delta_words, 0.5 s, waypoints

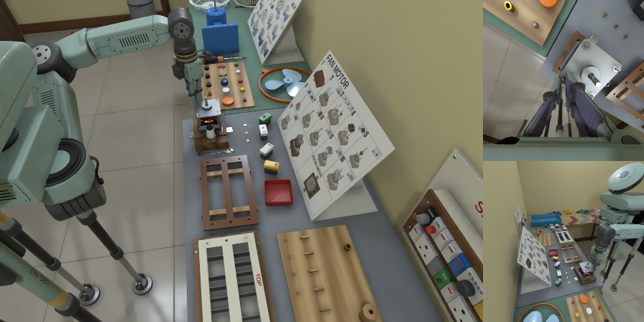R -178 636 835, 0 100 0, 65 0 -76, 7. Base. Camera 770, -3 75 66, 100 4 0

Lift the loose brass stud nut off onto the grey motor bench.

R right 5 up 28 away 1 cw 1 close 2 B500500500
